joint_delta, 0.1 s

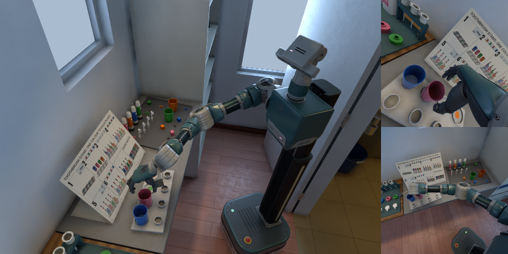R joints 71 5 -63 60 26 -85 65, 718 20 112, 0 0 -100, 94 -34 0, 74, tips 15 2 125, 24 91 126, 6 91 126, -10 40 64, -21 39 59. Torso joints 714. Base. Camera 749 643 1002, -26 -70 -66, -94 33 2

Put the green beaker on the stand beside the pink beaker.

R490563500591515460521501t500500500i500500500m500500500r500500501l500500500 B500500500
